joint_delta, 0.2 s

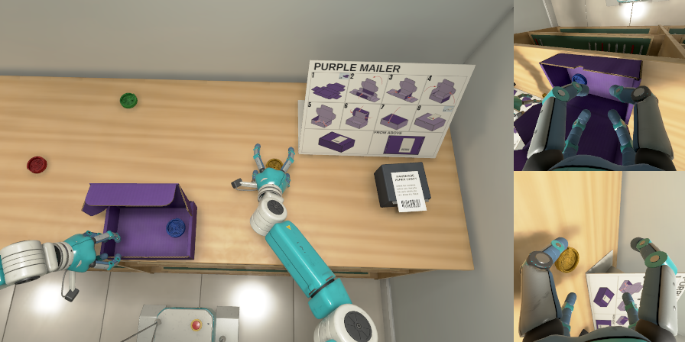R joints 36 44 -48 83 4 -44 113, 639 -331 918, 84 -7 -54, 32 -74 59, 112, tips 0 -63 123, 63 0 123, 0 63 123, -63 0 123. L joints 36 32 -48 119 45 -82 26, 391 70 952, 25 -39 -89, -65 61 -45, 43, tips 0 28 123, 29 0 124, 0 -28 123, -28 0 123. Torso joints 551. Base. Camera 279 -289 1845, 34 0 -94, 2 -100 1

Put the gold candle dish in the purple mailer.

R502497499493500503498499t500500499i500500500m500500500r500500500 L500500500500500500500501t500501500m500500500r500500500 B500500500
